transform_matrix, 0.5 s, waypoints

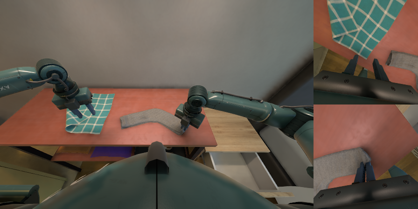R 380 -136 809, 2 2 -100, -60 -80 -3, 5. L 398 315 893, 0 0 -100, 33 -94 0, 44. Base. Head 0 47. Camera 109 0 1265, 68 0 -73, 0 -100 0
right matrix: 0.803 -0.595 0.018 0.380 -0.595 -0.803 0.022 -0.136 0.002 -0.028 -1.000 0.809; gripper: 0.005
left matrix: 0.944 0.329 0.004 0.398 0.329 -0.944 -0.003 0.315 0.003 0.004 -1.000 0.893; gripper: 0.044
base: 0.000 0.000 0.000
head: 0.000 0.822

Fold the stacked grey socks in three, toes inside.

right matrix: 0.807 -0.590 0.003 0.381 -0.590 -0.807 -0.003 -0.134 0.004 0.001 -1.000 0.824; gripper: 0.006
left matrix: 0.944 0.329 0.003 0.398 0.330 -0.944 -0.003 0.315 0.002 0.004 -1.000 0.893
base: -0.001 0.000 0.000
